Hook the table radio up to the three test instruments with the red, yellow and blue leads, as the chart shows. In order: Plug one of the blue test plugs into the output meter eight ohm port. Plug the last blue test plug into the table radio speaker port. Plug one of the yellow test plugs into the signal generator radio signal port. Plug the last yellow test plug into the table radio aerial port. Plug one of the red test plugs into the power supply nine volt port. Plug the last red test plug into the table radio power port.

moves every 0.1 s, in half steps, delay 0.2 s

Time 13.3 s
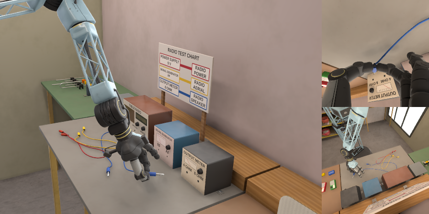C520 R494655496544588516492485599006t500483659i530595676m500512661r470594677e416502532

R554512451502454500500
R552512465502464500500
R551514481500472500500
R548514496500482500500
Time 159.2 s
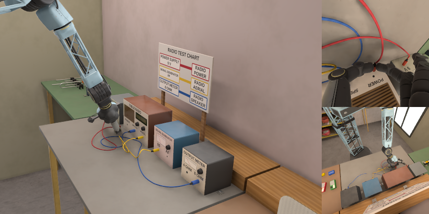C520 R446661617516583554451459577004t500484658i530609669m500511661r470608670e384502553

Ri500512490r500512491
Ri500509492r500509493
hold
hold
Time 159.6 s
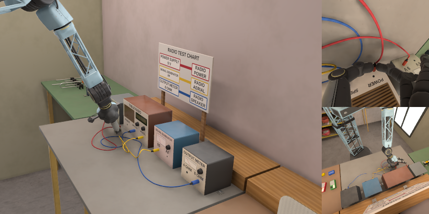C520 R446661617516583554451459577004t500484658i530623658m500511661r470623659e384502553

R504498502502500498500
R510496503
R518492505502498498500
R524490507502496498500e512502495
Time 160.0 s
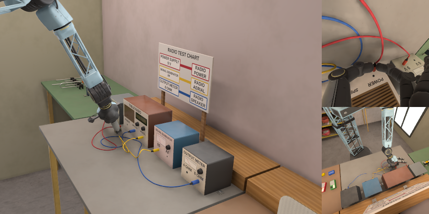C520 R447660617517582555451459577004t500484658i530626656m500511661r470624657e383503553

R522492509e512504495
R516498509500498498500e508506498
R512500509e508506498
R506502504e508504498
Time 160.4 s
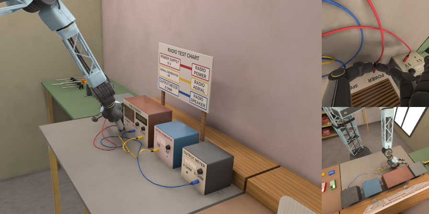C520 R451659619517582555449459575004t500484658i530626656m500511661r470624657e386503552

R502502502e502504500
Re502502500
hold
hold
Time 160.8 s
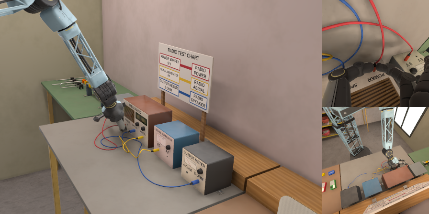C520 R452659620517582555448460575004t500484658i530626656m500511661r470624657e387504552

hold
R502500502
R502502504
R504504506
R504504506
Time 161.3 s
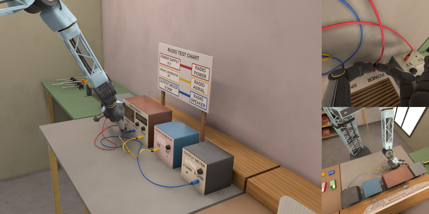C520 R452659620517582555448460575004t500484658i530626656m500511661r470624657e387504552

R506502506
R508500504
R510498503
R508498504
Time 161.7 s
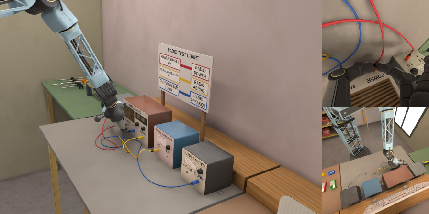C520 R453660621517582555448460575004t500484658i530626656m500512662r470624657e388505551

R508498504
hold
R506498504
hold
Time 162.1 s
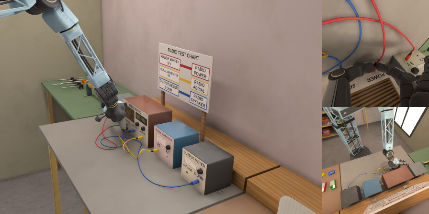C520 R454660621517582555448460575004t500485657i530626656m500512662r470624657e389505551

Rr500502498
hold
hold
Rt500496503i500499501m500508502r500499501
Rt500492503m500512502r500499501
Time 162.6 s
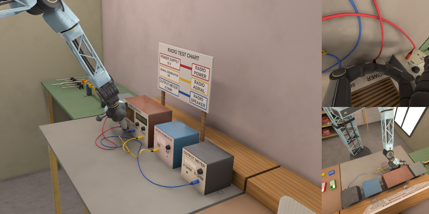C520 R455660622517582555448460575000t500488655i530626656m500506658r470626656e389505551

Rt500491503m500512502
Rt500492502
Rt500496501m500503500
hold
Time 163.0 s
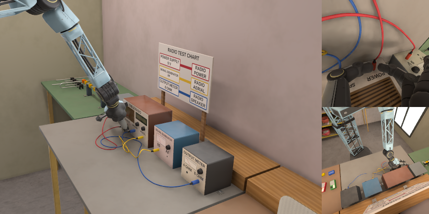C520 R454660622517582555448460575012t500481658i530625656m500517660r470625657e389505551

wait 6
R498500498
R496502498
R492504496
R490508495
